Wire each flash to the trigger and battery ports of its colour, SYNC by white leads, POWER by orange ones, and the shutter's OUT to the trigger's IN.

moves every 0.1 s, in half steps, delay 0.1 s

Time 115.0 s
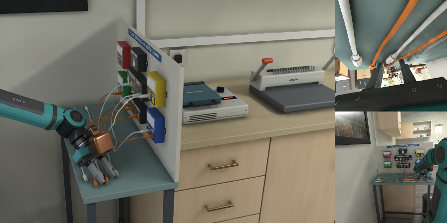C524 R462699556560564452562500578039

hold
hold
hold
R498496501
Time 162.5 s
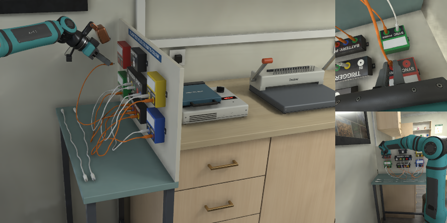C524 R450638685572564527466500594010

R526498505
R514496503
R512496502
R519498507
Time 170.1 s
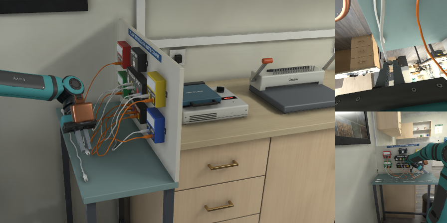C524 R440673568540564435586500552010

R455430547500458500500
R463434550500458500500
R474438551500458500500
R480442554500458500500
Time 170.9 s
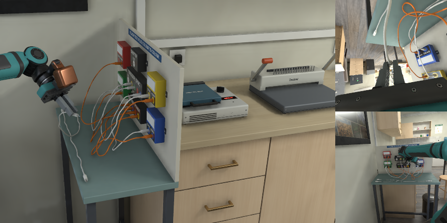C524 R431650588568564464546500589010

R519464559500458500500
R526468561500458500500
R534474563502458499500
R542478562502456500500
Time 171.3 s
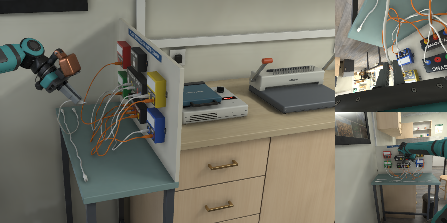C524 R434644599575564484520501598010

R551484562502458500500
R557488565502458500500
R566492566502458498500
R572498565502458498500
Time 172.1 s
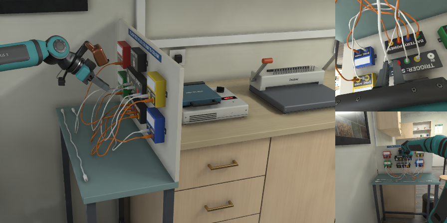C524 R457642622573565522470501596011

R551524518
R521510506
hold
hold
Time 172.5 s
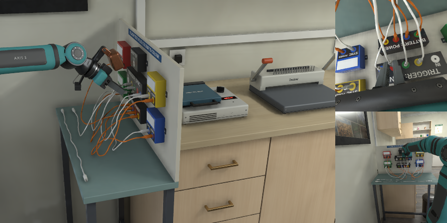C524 R467647627572564526466500594011

hold
hold
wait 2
R517496506
R533496514
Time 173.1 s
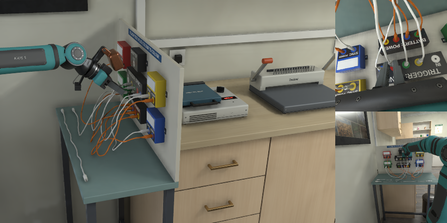C524 R467647627572565526466500594011

R537498515
R526498510
R516496504
R514496503
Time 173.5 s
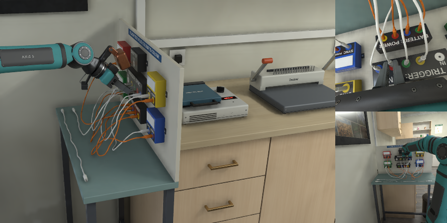C524 R474647630572565526466500594011

R521496507
R528498510
R526498510
R517498506503498497500
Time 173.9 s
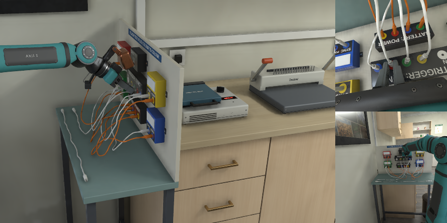C524 R477647631571566525466500594011

R504498501
R496498499
R494498498
R494498498501500498500
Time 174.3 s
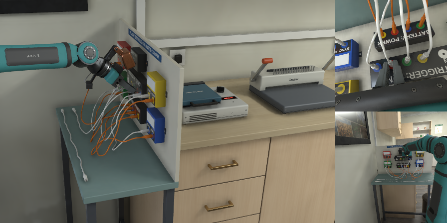C524 R477647631572564526466500594010

hold
hold
R496498499499500502510
R498496499
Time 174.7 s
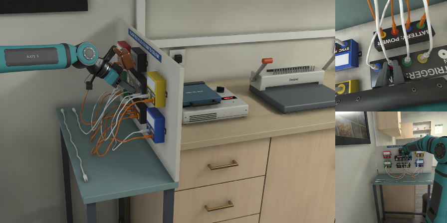C524 R477647631572564526466500594010

hold
R494492498
R472472490
R442450483501496498512
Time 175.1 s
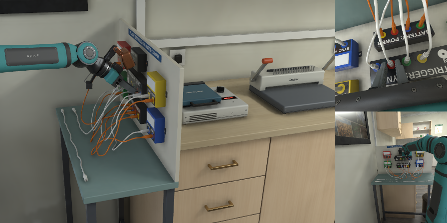C524 R477647631572565526466500594020

R410450491501486498500
R389468506500476500500
R380488521500468500500
R378498528500464500500
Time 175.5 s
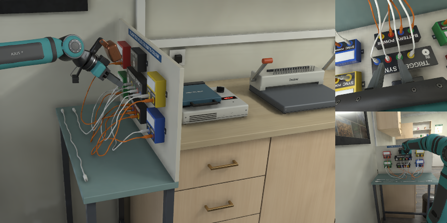C524 R460639630569564533456500590032

R378504536500462500500
R379510542501462503500
R383516551501460503500
R388524560500458503500
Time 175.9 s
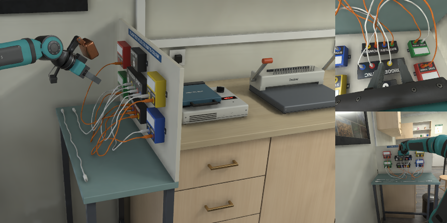C524 R440640636561564547439501579032

R394530569502456501500
R402540575501456501500
R412546581501456502500
R422554586500456500500
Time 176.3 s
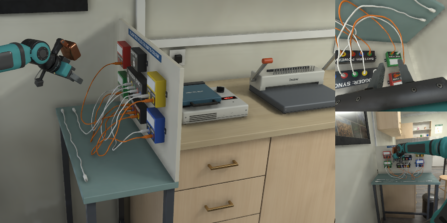C524 R420645648546564561420500560032

R435562592501456502500
R446572593501456502500
R464580594501458502500
R477584592500458500500
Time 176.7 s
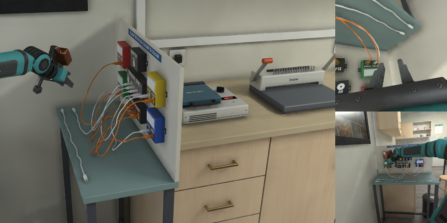C524 R406659667525564572405500532032

R494590585501460502500
R506596581500462502500
R512598573502470502500
R510590561502478500500
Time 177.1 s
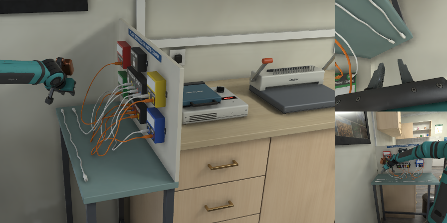C524 R405676683506565576400500508032

R504558538
R502524516500494500500
hold
hold
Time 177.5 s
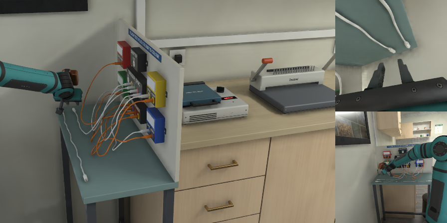C524 R406686690500564577400500500032

hold
R496516520500510500503
R496534542500518500500
R493548554500520500500
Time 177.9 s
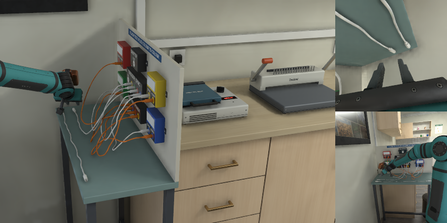C524 R406688692502564577400500503035

R496546548500518500500
R496540528
R497534512
R498520500
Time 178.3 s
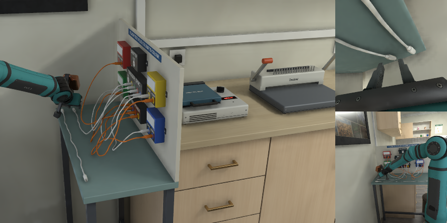C524 R405697700510565576401500513035

hold
hold
hold
R500498498500500500464
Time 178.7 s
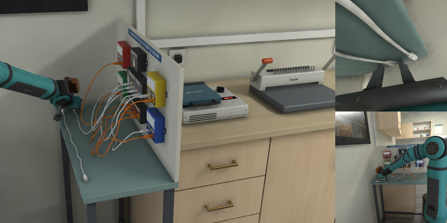C524 R405699700510564576401500513036

hold
hold
hold
R500494498
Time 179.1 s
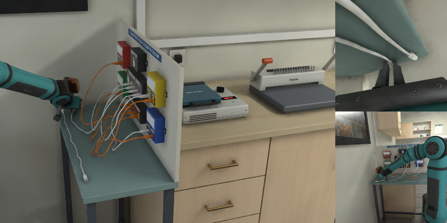C524 R405699700510564576401500513011

R499474490
R497450478
R494434452
R492434437
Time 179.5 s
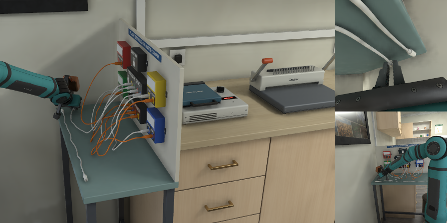C524 R405693698510564576401500513010

R493456448
hold
hold
hold
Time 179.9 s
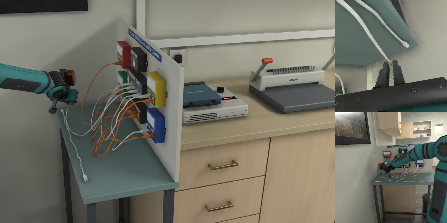C524 R404686690510564576401500513010

R498496498
hold
hold
hold
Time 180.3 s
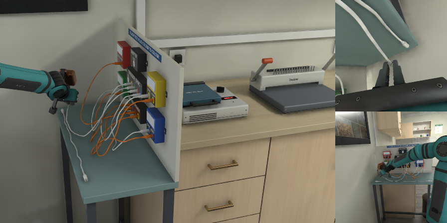C524 R404686690510564576401500513010

hold
R502492500500504500500
R512462500500514500500
R522430501500528500500
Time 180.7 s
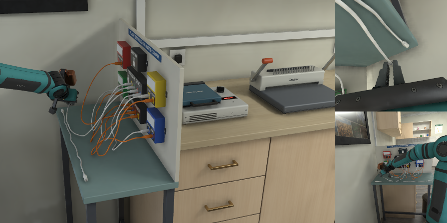C524 R404686691511564576401500515010

R530406499502536500500
R535398499502540498500
R537394498502540499500
R538392499500542500500
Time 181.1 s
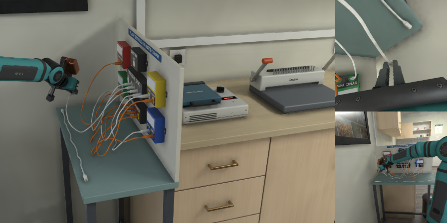C524 R410669691528564571407500536010

R540392498500542500500
R541394497499542498500
R542400496501542497500
R541406496502542499500
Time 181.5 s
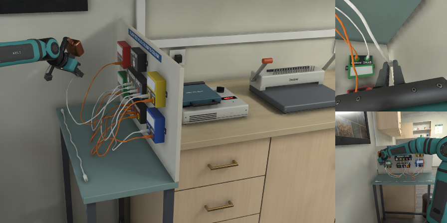C524 R418649691545565561420500560010

R540418496502542499500
R540430496500542500500
R541448498500542500500
R541464498500542500500
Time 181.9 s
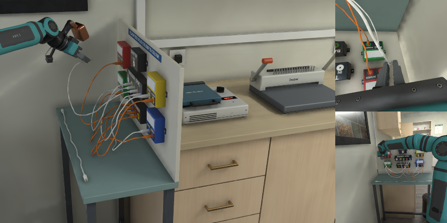C524 R426635690560565547439500579010

R545488503500540497500
R552510507499536497500
R562528515500526500500
R568534520
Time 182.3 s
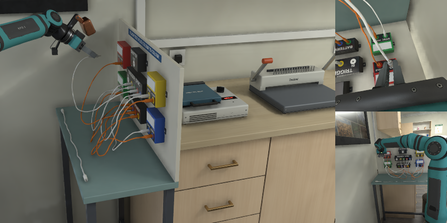C524 R435633692570564530460500592010

R550524514500504500500
R526512506
hold
hold
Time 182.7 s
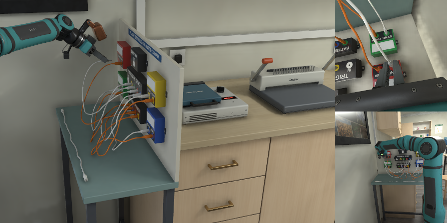C524 R443638694571564528464500593010

hold
hold
hold
hold
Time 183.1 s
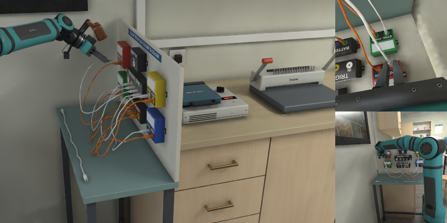C524 R443638694571564528464500593010

hold
hold
R519498505500502500500
R537498510500504500500
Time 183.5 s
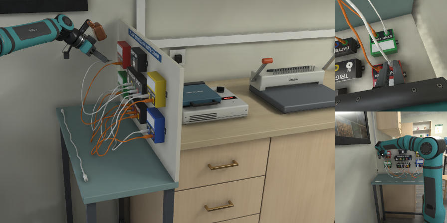C524 R443638694571564528464500593010

R540500513500504500500
R527496508
R516494504
R516496502
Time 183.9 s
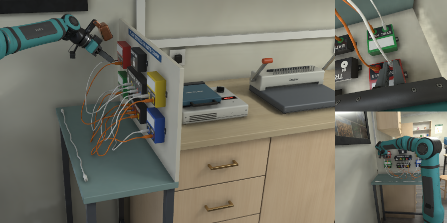C524 R450638697572564526466500594010

R523498506
R531498509
R525498507
R516498504
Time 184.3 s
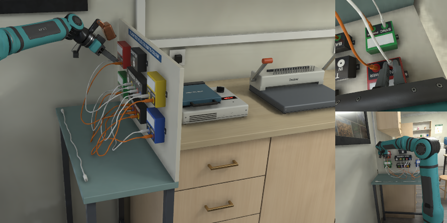C524 R453638698571565526466500594011

R503498499
R495498496
R493498495
hold
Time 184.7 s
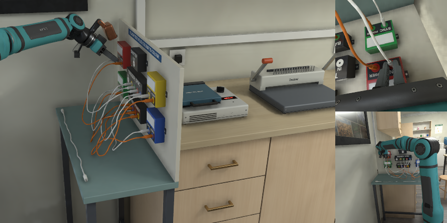C524 R453638698572564527465500594010

hold
R497496497499502502510
R499496497
hold
